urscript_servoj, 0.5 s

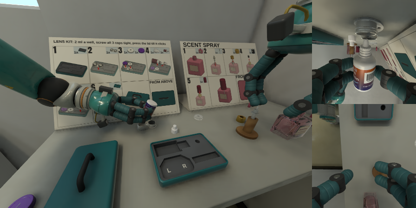R joints 102 100 -87 142 96 -75 60, 313 -289 131, -1 0 -100, 100 6 -1, 32, tips 0 -25 145, 12 24 147, -12 24 147. L joints 108 39 -129 85 -129 -48 120, 464 -63 66, -13 -95 -27, 99 -14 0, 26, tips 0 22 145, 12 -21 146, -12 -21 146. Torso joints 445. Base. Head -14 26. Camera 194 -23 216, 87 -22 -44, -25 -97 0
servoj([1.7859, 1.7427, -1.5180, 2.4739, 1.6838, -1.3095, 1.0446]) # right
rq_move(190) # right
set_thumb([0.000, -0.025, 0.145]) # right
set_index([0.012, 0.024, 0.147]) # right
set_middle([-0.012, 0.024, 0.147]) # right
servoj([1.8764, 0.6744, -2.2508, 1.4913, -2.2433, -0.8351, 2.0997]) # left
rq_move(203) # left
set_thumb([0.000, 0.022, 0.145]) # left
set_index([0.012, -0.021, 0.146]) # left
set_middle([-0.012, -0.021, 0.146]) # left
set_torso([0.445])
set_base([0.000, 0.000, 0.0000])
set_head([-0.2487, 0.4503])

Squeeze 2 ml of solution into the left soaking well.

set_thumb([0.000, -0.026, 0.146]) # right
rq_move(232) # left
set_thumb([0.000, 0.009, 0.141]) # left
set_index([0.012, -0.012, 0.143]) # left
set_middle([-0.012, -0.010, 0.143]) # left
set_head([-0.2490, 0.4485])
